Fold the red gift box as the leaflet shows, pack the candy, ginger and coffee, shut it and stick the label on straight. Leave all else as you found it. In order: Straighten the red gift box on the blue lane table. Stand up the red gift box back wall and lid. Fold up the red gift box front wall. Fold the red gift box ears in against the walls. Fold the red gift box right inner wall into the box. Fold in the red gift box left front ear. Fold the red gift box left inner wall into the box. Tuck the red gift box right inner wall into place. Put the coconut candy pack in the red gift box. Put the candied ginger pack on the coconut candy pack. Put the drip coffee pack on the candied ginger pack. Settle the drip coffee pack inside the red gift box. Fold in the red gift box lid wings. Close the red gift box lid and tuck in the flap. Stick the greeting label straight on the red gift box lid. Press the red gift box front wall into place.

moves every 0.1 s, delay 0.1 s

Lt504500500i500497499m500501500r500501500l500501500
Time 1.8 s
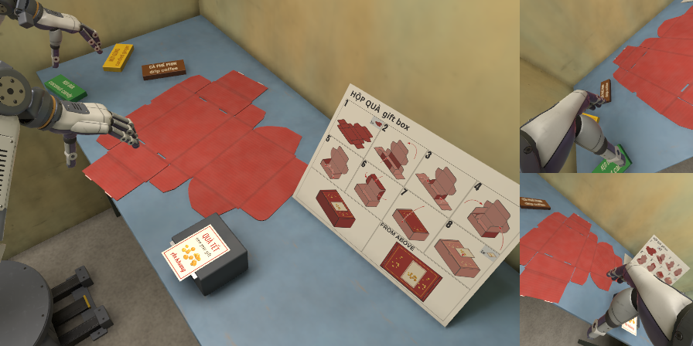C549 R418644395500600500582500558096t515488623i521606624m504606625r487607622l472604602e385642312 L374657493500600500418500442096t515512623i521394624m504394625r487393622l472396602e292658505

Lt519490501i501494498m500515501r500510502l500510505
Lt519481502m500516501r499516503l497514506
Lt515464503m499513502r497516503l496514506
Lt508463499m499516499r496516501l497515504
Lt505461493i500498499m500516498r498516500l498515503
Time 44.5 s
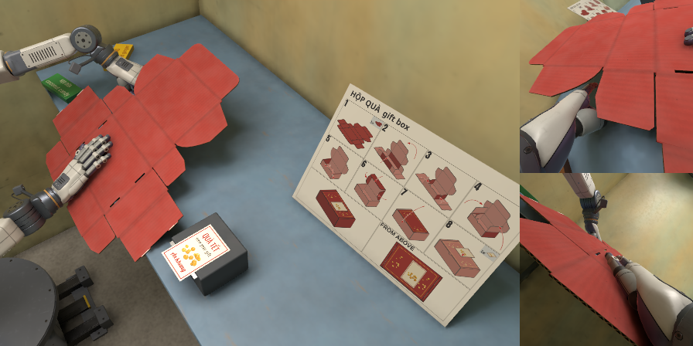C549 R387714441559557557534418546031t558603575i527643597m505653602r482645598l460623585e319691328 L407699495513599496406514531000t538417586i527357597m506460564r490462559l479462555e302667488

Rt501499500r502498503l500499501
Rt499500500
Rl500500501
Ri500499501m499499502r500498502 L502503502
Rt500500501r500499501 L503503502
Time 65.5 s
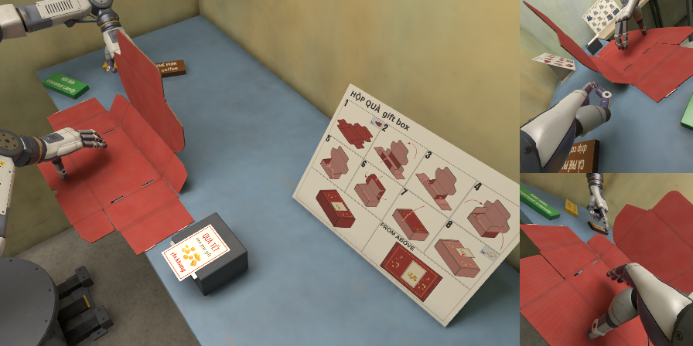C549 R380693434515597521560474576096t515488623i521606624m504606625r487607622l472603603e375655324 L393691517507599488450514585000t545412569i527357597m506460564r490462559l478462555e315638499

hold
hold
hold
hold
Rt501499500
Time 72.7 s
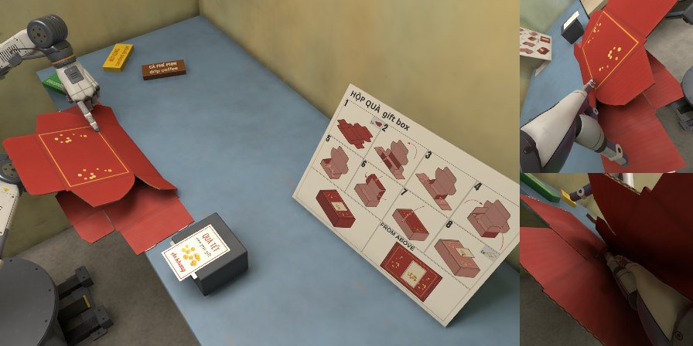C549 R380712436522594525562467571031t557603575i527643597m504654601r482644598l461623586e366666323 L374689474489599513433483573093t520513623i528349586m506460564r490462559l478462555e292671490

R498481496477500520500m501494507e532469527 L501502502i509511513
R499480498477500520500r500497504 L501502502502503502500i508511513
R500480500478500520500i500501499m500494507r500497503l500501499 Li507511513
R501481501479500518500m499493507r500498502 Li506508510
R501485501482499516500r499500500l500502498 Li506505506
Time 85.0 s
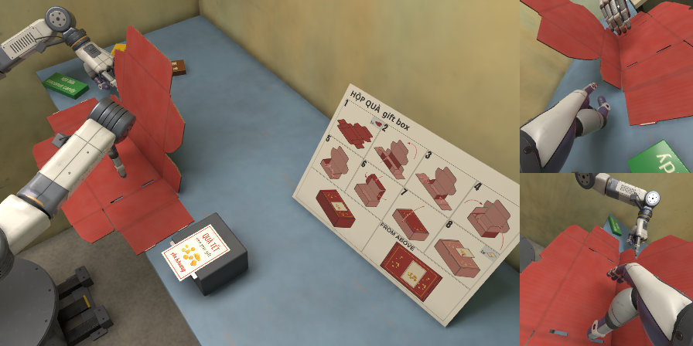C549 R409685426499600501453499588096t515488623i521606624m504606625r488606622l472605602e385641335 L380697507508600495416510553000t534417588i526356597m506460564r490462559l478462555e289674489

R514524491 L495502491500499501500
R510520494500499499500 L495502492501499501500
R504516498 L495502491501499501500
R500513500 L495503491
R499511501 L494502491500499501500
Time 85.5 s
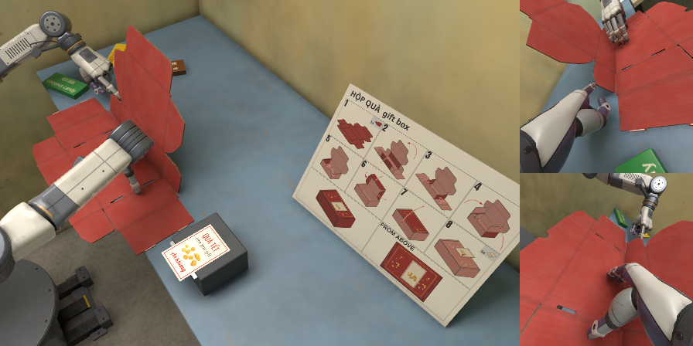C549 R414696422500600501451499587096t515488623i521606624m504606625r488606622l472605602e385644336 L377698503507600496415508552000t534417588i526356597m506460564r490462559l478462555e286677487

R499510500 L490501489
Rm499501501 L484501486i501498497e486510490
R500509499 L481498481501498501500i502496494e483513487
Rm499502501 L480494475501496502500i503496494
Rm499503502 L484491469501493503500i503498496
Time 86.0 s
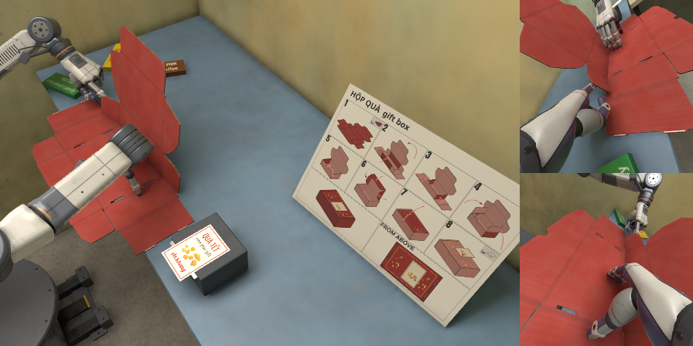C549 R414697423500600503451498587096t515487623i521606624m505605624r488606622l472605602e384645336 L371698497506600497414507550000t534417588i526355595m506460564r490462559l478462555e280681483

Rt500502501 L489491465502491505500i503501501
Rm498503502 L496492462502489506500i502505506
L501493461502487507500i502507509e501503491
Rm498503501 L507494462502485507500i501507509e508499496
L512494466502483508500i500506507e515495502
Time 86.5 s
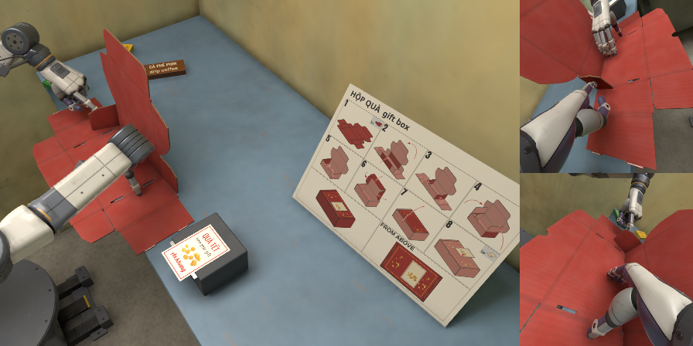C549 R414697423500600503451497587096t515488623i521606624m505606626r488606622l472605602e384645335 L365693479499600501406499535000t534417588i528357598m506460564r490462559l478462555e276686476

L518495470501483508500i499501502e523492502
Rm498504500 L520496475501483508500i498496495e526490503
L520498480501485507500i498495494e526489503
L519500484500487505500i498495494e523490503
L516502490500490503500i500495494e516492503
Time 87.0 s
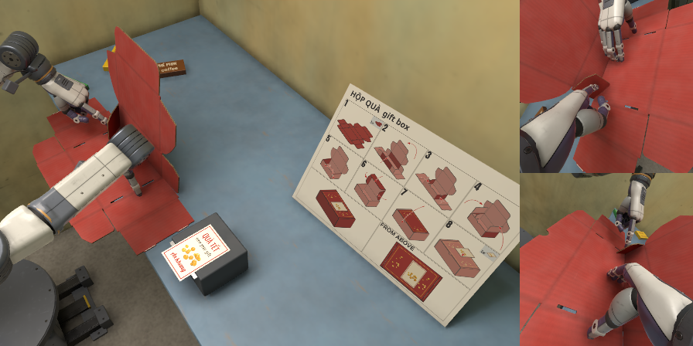C549 R414697422500600503451497587096t515488623i521606624m504606626r488606622l472605602e384645335 L372691465486599501401485506000t534417588i525360601m506460564r490462559l478462555e286682476

L512504494500493501500i502494492e509494503
L508504498i505495493
Li506496495
Li506500499
Rt500500499m498504500 Li503504505
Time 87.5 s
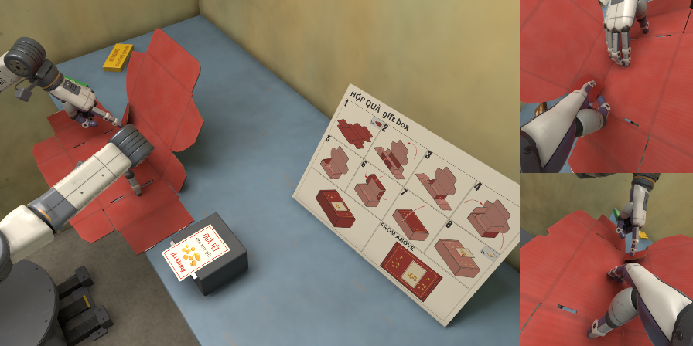C549 R414697422500600503451497587096t515488623i521606624m504606625r488606622l472605602e384645335 L376691461483599500401483496000t534417588i528353592m506460564r490462559l478462555e291679477

Li499508510
Rm497504500 Li494508510
Rt500501500 Li490508509
Rt500502501m497504500 Li489505504
Rt501503501 L501501502i491499498
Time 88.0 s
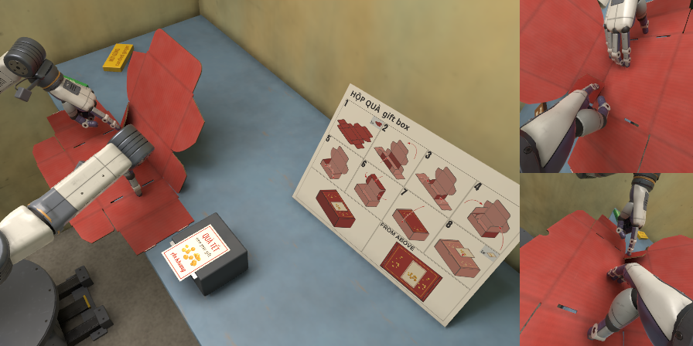C549 R414697422500600503451497587096t515488622i521606624m504606625r488606622l472605602e384645335 L376691461484599500401484496000t534417588i526362602m506460564r490462559l478462555e291680477

Rt501505502 L502502503i497492491
Rt501505502 Li506489489
Rt501506502 Li513490488
Rt501506501 Li513492489
Li512497494
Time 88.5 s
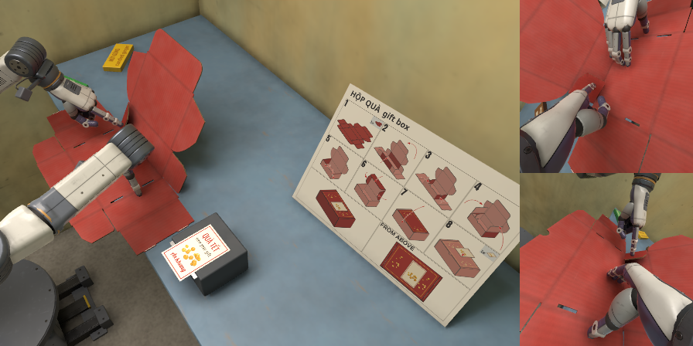C549 R414697422500600503451497587096t515489623i521606624m504607625r488606622l472605602e384644335 L376691462484599500401484496000t534417588i525353593m506460564r490462559l478462555e291679478

Rt501504501m498503501 Li509497494
Rt501503500 Li502499498
Rm498502501 Li493503505
Rt501502500 Li487505509
Rm499502500 Li487509513
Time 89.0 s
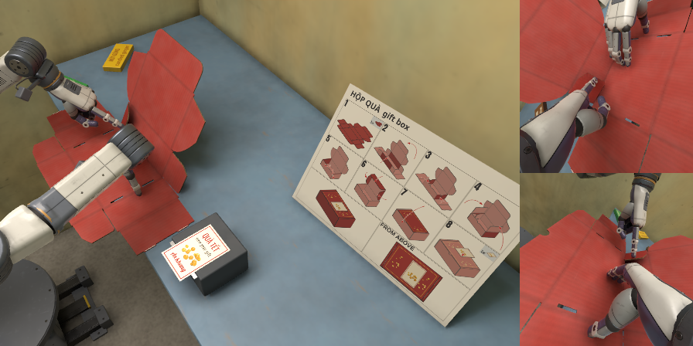C549 R414697422500600503450497587096t515490623i521606624m504607625r488606622l472605602e384644336 L376691462484599500401484496000t534417588i535350588m506460564r490462559l478462555e291679478

Li487511512
Li491507507
R499510501 Li497499499e502505487
Li507496495e503509475
Li512496495e504510468
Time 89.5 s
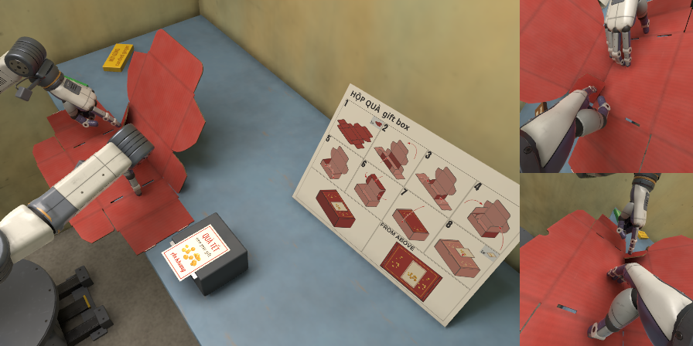C549 R414697422500600503451498587096t516489622i521606624m504607625r488606622l472605602e384644336 L377691462484599500401484496000t534417588i517362602m506460564r490462559l478462555e291680476

Rm498502501 Li512496495
L501502501500500501500i512495492e502502489
Li510494491
Li505495493
Li495499500
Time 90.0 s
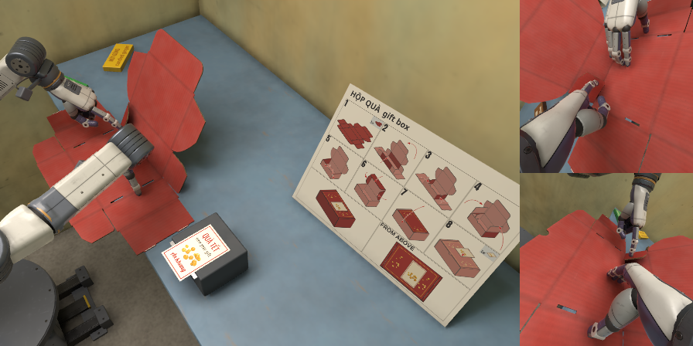C549 R414697423500600503451497587096t516489622i521606624m504606625r488606622l472605602e384644336 L376692462483599499402483496000t534417588i535355593m506460564r490462559l478462555e292683467

Li488503506
Rm499502501 L502501501i488505509
Li488507509
Li489509509
L495500507500504499500i494500500e491500513
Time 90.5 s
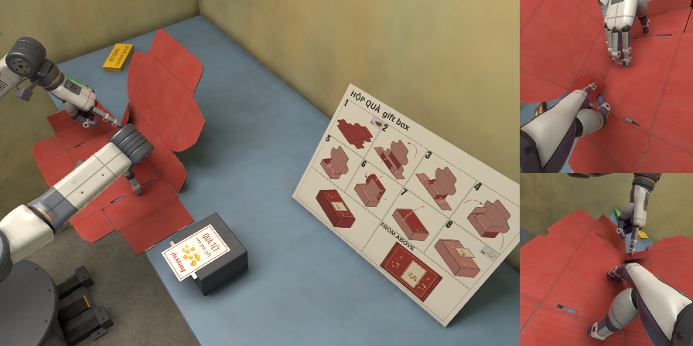C549 R414697423500600503451497587096t516489622i521606624m504606625r488606622l472605602e384644336 L376691462483599500402483496000t534417588i524357598m506460564r490462559l478462555e292683467

L478498523500513495500i503496495e468498544
L464496537499520492500i512496495e449496559
L460495543498519491500i512496495
L465495528497512491500i507499498
Rt500502500 L470500494497506491500i500499499
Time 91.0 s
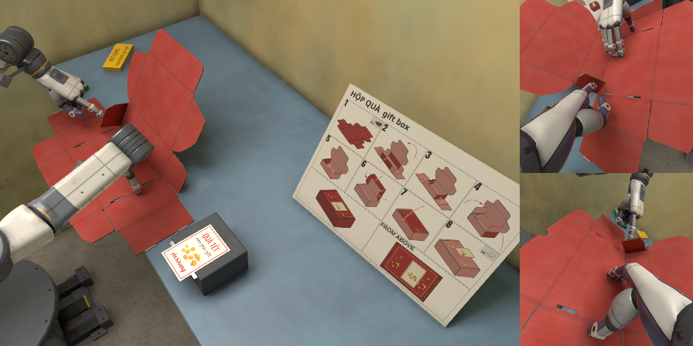C549 R414697423500600503451497587096t516490623i521606624m504606626r488606622l472605602e384645335 L365690473493600502402492517000t534417588i527357597m506460564r490462559l478462555e276681485

Rm498503500 L471504465498502490500i498501501
L472507451498500489500
Rt499502501 L473508450497500489500
L476511449496501489500i499500500
L479515449496502488500
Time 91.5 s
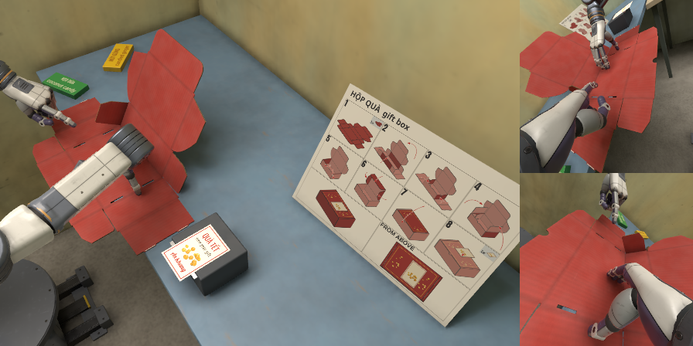C549 R414697423500600503451498587096t515490622i521606624m504606625r488606622l472605602e384644336 L351691459511599498403511522000t534417588i527357597m506460564r490462559l478462555e254687477

L484522449497503488500
L488527450497504488500
L490530449496505488500e457496464
L491534454496504488500
L494544465497501489500
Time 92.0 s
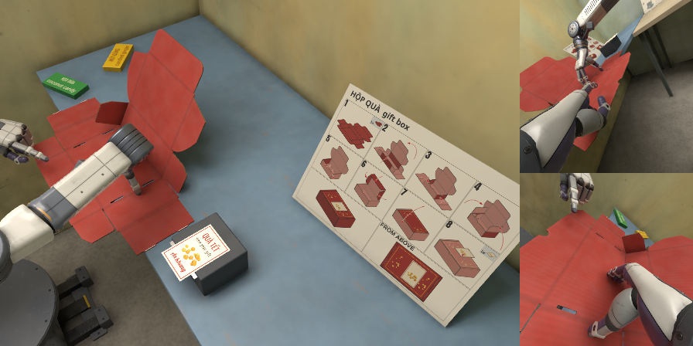C549 R414697423500600503451498587096t515490623i521606624m504606625r488606622l472605602e384644336 L343701433531595491409532526000t534417588i527357596m506460564r490462559l478462555e231689460

Rt500502500m499503500 L500548483498499491500
L513540505499496496500
L520521517499495500500
Rt500502501 L515498514500497503500
Rm499503501 L506482507501499504500
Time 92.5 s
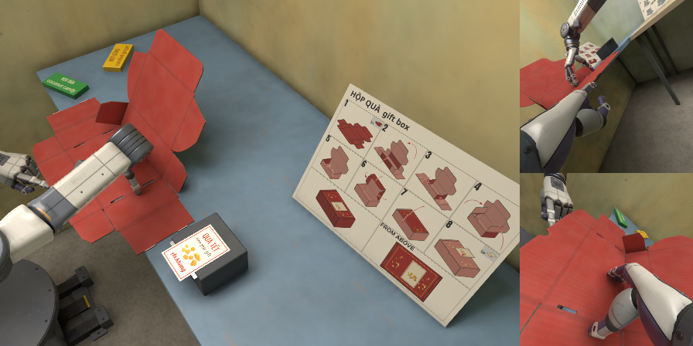C549 R414697423500600502451498587096t515491623i521606624m504607625r488606622l472605602e384644336 L346719427541590490412543523000t534417588i527357597m506460564r490462559l478462555e225687453

L502470505502501507500l500501499
L504466507502502509500i500500501
Rt500501500m501501501 L508463510502503510500l501501499
L512465513502504510500i500497498
Rm503500500 L516466516503504510500i499494493l501500501
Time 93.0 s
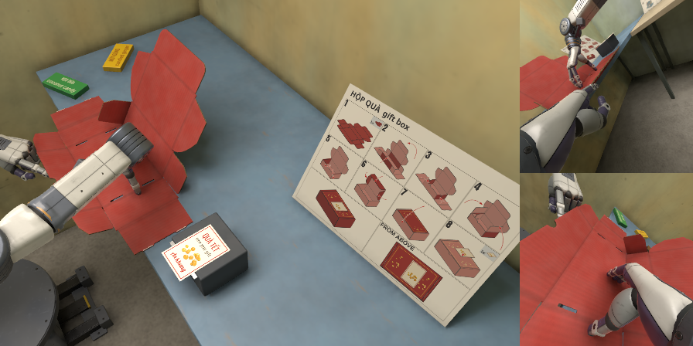C549 R414697423500600502451498587096t516492624i521606624m502608625r488606622l472605602e384644336 L347707431531595492408532525000t534417588i527360601m506460564r490462559l478463554e233690455

Rm503499501 L520470519503504510500i498496494l500499502
Rt499500500 L524475522503505511500i498495494l500498502
Rm504498501 L526481524503507511500i497496494l499498502
L527487525503507510500i496496494l499498502e554492523
Rt498500500m505497501 L526492525503507510500i496496494l499499501e547490519
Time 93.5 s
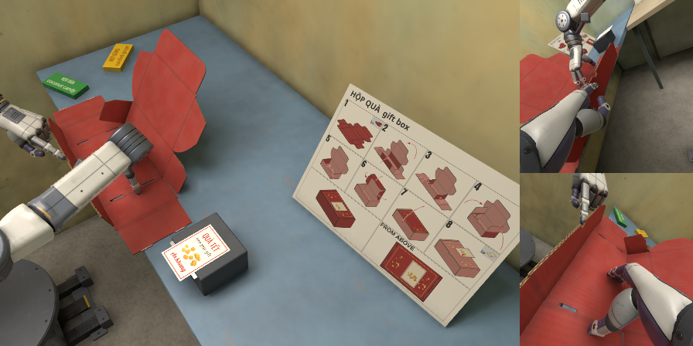C549 R414697423500600502452498588096t516492623i521606624m502609625r488606622l472605602e384644336 L355694440514599496407514534000t534417588i527357597m506460564r490462559l478462555e258691466

L525498523503506509500l499500500
Rm505496501 L523503521503505508500i497496494l500502498
L519509517i497496494l500503497
Rm503495501 L515513513i497496494l501502498
L512515510i497496494l501500500
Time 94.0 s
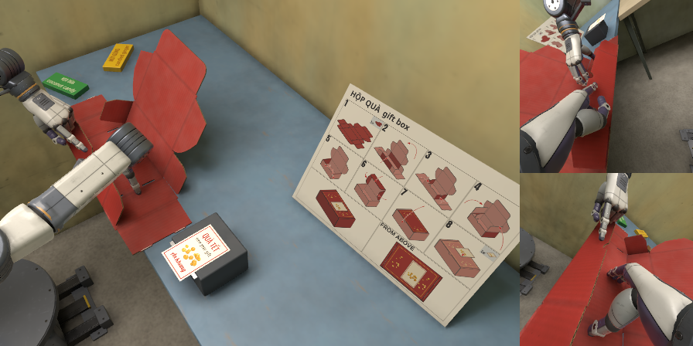C549 R414697423500600502452498588096t516491623i521606624m504609625r487606622l472605602e384644336 L366694450501600500410501544000t534417588i527355595m506460564r490462559l477463554e275687474

Rt498501500 L509513507i497496494
Rm503494502 L505510505i494496494
L501503501i490496493
L494493495i489496493l500499501
Rt500501500m502493502 L486485488500496502500i489496493l500499502
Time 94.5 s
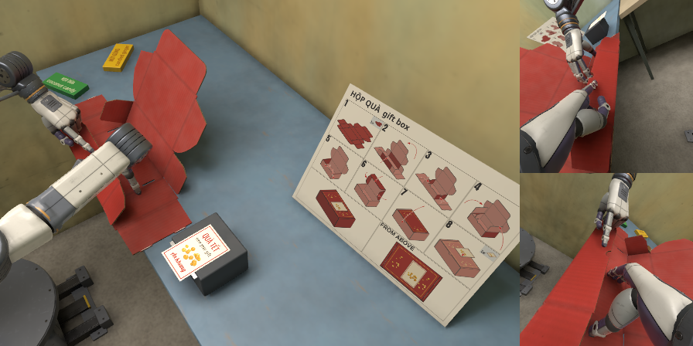C549 R414697423500600502452498588096t514491623i521606624m505608625r487606622l472605602e384645336 L368697452503600500411503545000t534417588i530352592m506460564r490462559l478463554e275686474

L478487480498494497500i491496493l500499501
L474495476496492493500i498496494
Rm500493502 L474503476496492492500i505498497l500501499
Rm500492502 L479506480497493493500i512502503l500501499
L484509483497495494500i511505507
